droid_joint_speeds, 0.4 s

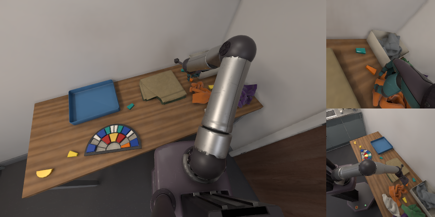R joints 21 57 24 86 93 -37 -77, 664 -103 82, 0 1 -100, 74 -67 -1, 16, tips 15 25 124, 15 68 125, 6 44 75, -10 40 66, -21 39 59. Torso joints 755. Base. Camera 9 148 803, 49 -4 -87, -7 -100 0

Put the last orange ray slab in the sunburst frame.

[-0.03, 0.31, -0.01, -0.40, 0.04, 0.01, -0.18, 0.84, 0.000, 0.000, 0.000, 0.000, 0.000, 0.000, 0.000, 0.000, 0.000, 0.000, 0.000, 0.000, 0.000, 0.000, 0.000, 0.000, 0.000, 0.000, 0.000]
